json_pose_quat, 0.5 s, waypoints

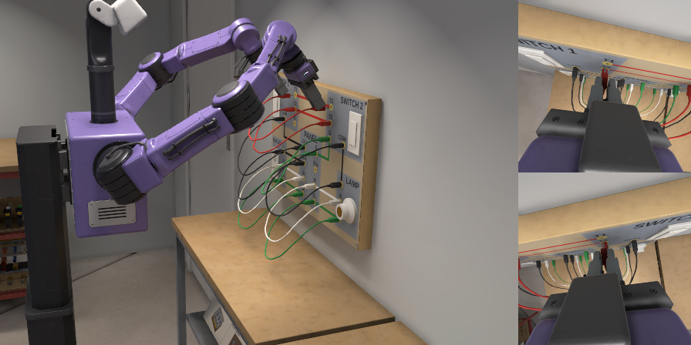R 613 -50 1312, 57 2 -82, 3 -100 0, 12. L 601 191 1316, 59 2 -80, 3 -100 0, 12. Camera -63 -1507 1563, 32 91 -27, 94 -33 2
{"right": {"position": [0.613, -0.050, 1.312], "rotation": [0.004, -0.955, -0.014, -0.297], "gripper": 0.012}, "left": {"position": [0.601, 0.191, 1.316], "rotation": [0.004, -0.950, -0.015, -0.313], "gripper": 0.012}}

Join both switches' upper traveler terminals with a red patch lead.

{"right": {"position": [0.614, -0.050, 1.315], "gripper": 0.000}, "left": {"position": [0.604, 0.190, 1.317], "gripper": 0.000}}
